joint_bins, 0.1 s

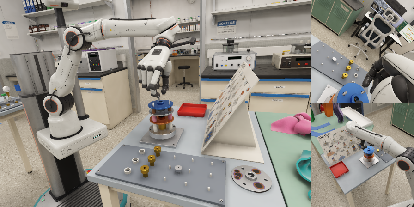R joints -32 25 69 -81 122 62, 621 175 172, -1 -6 -100, 26 -96 6, 21, tips 24 36 155, 24 95 156, 9 62 105, -14 57 94, -30 55 84. Torso joints 378. Base. Camera 1050 -327 373, -64 70 -33, 75 65 -7

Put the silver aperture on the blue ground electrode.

128 128 128 128 128 128 37 128 128 128 128 128 128 128 128 128 128 128 128 128 128 128 128 128 128 128
